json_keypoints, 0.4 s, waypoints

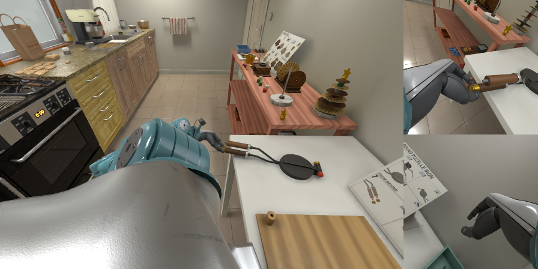R 624 -241 290, 49 11 -87, 84 19 50, 12, tips 15 28 124, 15 67 126, 6 44 74. L 284 606 24, 64 -54 -55, -43 -84 33, 8, tips 16 -30 124, 16 -62 125, 6 -43 72. Base. Head 80 39. Camera 96 85 543, 14 77 -62, 98 -18 0
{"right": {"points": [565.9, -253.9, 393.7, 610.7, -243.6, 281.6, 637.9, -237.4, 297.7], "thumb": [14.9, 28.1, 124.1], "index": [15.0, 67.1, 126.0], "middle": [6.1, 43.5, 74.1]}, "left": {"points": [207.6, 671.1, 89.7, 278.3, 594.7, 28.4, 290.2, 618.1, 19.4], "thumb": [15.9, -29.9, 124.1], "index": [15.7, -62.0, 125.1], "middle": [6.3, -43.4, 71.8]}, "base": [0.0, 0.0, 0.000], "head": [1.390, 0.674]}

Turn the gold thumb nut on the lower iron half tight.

{"right": {"points": [565.6, -254.1, 394.0, 610.4, -243.8, 281.9, 637.6, -237.5, 298.1], "thumb": [14.9, 28.0, 124.8], "index": [15.6, 66.8, 126.0], "middle": [6.0, 43.9, 74.0]}, "left": {"points": [186.1, 629.1, 91.1, 279.5, 596.5, 22.3, 288.1, 613.3, 28.9], "thumb": [16.5, -42.8, 120.5], "index": [17.4, -49.6, 121.4], "middle": [6.3, -43.5, 67.1]}, "base": [0.2, 0.0, 0.000], "head": [1.389, 0.675]}
